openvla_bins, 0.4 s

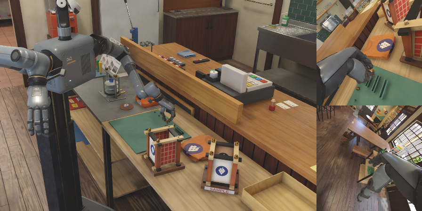R -406 64 1187, -2 90 44, 17 44 -88, 96, tips 17 -13 122, 29 106 123, 6 107 125, -18 107 121. L 57 86 2047, -2 90 44, -99 -8 11, 11, tips 16 -32 123, 25 -60 124, 6 -58 125, -13 -42 56. Base. Camera 1149, 2 -89 -45

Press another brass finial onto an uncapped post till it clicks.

128 128 128 128 128 128 255 128 128 128 128 128 128 128 128 128 128 128 128 129 120 51 128 128 128 0 128 128 128 128 128 128 128 128 128 128 128 128 128 128 128
